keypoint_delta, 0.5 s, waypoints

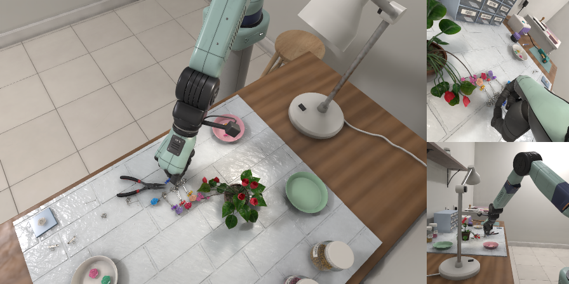R -61 583 225, 0 100 0, -49 0 -87, 0, tips 17 40 106, 19 51 108, 7 44 67, -10 41 59, -21 40 53. Camera 606, 3 88 48, 100 -4 0

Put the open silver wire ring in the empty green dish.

R634496562497500501504500498t501503498i500497499m500500500r500500500l500500500
